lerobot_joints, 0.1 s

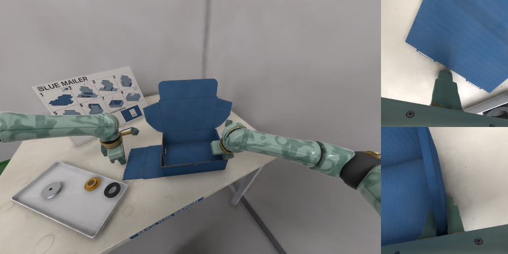R joints 75 37 -81 111 75 -96 96, 527 -132 26, 42 5 -91, 13 -99 1, 9. L joints 109 49 -123 101 112 -78 10, 488 296 13, -2 6 -100, -89 -46 -1, 0. Torso joints 274. Base. Head 0 42. Camera 174 1 496, 74 0 -67, 0 -100 0
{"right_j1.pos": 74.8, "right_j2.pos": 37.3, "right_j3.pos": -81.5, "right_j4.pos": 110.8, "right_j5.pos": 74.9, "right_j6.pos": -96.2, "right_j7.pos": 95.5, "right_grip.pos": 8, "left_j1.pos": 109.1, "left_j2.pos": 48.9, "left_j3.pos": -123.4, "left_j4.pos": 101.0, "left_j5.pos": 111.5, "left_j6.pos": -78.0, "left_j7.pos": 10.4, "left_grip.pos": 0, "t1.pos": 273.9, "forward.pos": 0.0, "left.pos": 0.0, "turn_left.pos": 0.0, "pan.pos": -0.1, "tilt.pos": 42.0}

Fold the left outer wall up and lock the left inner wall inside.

{"right_j1.pos": 74.1, "right_j2.pos": 37.0, "right_j3.pos": -81.7, "right_j4.pos": 109.4, "right_j5.pos": 74.5, "right_j6.pos": -95.0, "right_j7.pos": 94.2, "right_grip.pos": 4, "left_j1.pos": 109.2, "left_j2.pos": 47.9, "left_j3.pos": -123.1, "left_j4.pos": 100.7, "left_j5.pos": 112.1, "left_j6.pos": -78.2, "left_j7.pos": 11.2, "left_grip.pos": 0, "t1.pos": 273.2, "forward.pos": 0.0, "left.pos": 0.0, "turn_left.pos": 0.0, "pan.pos": -0.1, "tilt.pos": 42.0}
